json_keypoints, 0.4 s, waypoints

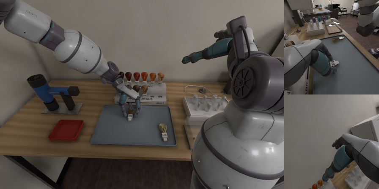R 672 24 402, 62 68 -39, 79 -52 33, 119, tips 21 -14 152, 30 130 154, 6 130 155. L 624 287 24, -42 -16 -89, -39 92 2, 19, tips 22 -30 153, 23 -85 155, 9 -54 93. Camera 225 35 540, 71 32 -63, 42 -91 0
{"right": {"points": [597.5, -57.8, 448.5, 617.0, 60.4, 378.7, 726.3, -12.3, 424.4], "thumb": [21.3, -13.6, 151.9], "index": [29.9, 129.6, 153.6], "middle": [5.7, 130.3, 154.5]}, "left": {"points": [674.4, 306.0, 131.3, 616.6, 304.9, 24.3, 631.8, 268.8, 23.7], "thumb": [22.4, -29.8, 153.5], "index": [23.1, -84.5, 154.7], "middle": [9.0, -54.3, 93.2]}}

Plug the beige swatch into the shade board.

{"right": {"points": [598.5, -57.3, 448.0, 617.9, 60.9, 378.2, 727.2, -11.8, 423.8], "thumb": [21.2, -13.5, 151.9]}, "left": {"points": [674.1, 306.6, 127.5, 617.3, 302.8, 20.6, 630.3, 271.9, 20.0], "thumb": [20.9, -34.2, 152.9], "index": [22.9, -80.7, 154.7], "middle": [8.9, -53.6, 92.7]}}
